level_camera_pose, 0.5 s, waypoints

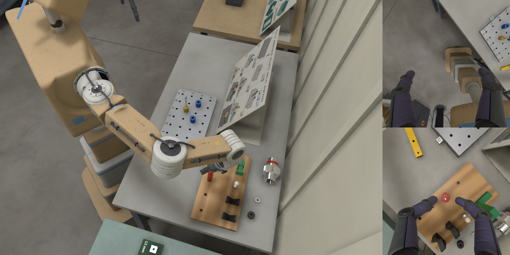R 87 1055 497, -16 94 30, 88 0 48, 36, tips 0 -26 146, 0 26 146. L -275 810 1160, 0 100 0, 55 0 -84, 126, tips 0 75 146, 0 -74 147. Base. Camera 1207, 0 84 55, 100 0 0
R522764374484594530588500548036t500500500i500500500 L431703540500600500555500416126t500500500i500500500 B500500500

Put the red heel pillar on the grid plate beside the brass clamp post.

R521771374483594530588500548036i500500501
